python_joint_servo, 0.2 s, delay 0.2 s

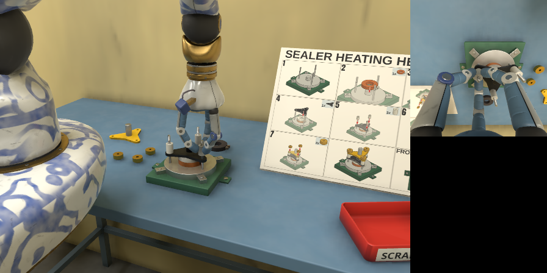R joints 70 36 43 129 -48 33 -49, 354 -188 89, 0 0 -100, 50 87 0, 11, tips 0 -13 146, 11 6 146, -11 7 146. Torso joints 584. Base. Camera -280 -458 404, 85 35 -39, 38 -92 0
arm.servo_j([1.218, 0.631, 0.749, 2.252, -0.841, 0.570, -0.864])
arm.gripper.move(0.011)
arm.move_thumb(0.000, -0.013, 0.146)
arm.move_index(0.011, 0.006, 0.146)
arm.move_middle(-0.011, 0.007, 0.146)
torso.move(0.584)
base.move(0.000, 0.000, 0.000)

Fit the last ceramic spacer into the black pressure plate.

arm.servo_j([1.188, 0.654, 0.713, 2.250, -0.874, 0.546, -0.835])
arm.gripper.move(0.010)
arm.move_thumb(0.000, -0.014, 0.146)
arm.move_index(0.012, 0.007, 0.146)
arm.move_middle(-0.013, 0.007, 0.146)
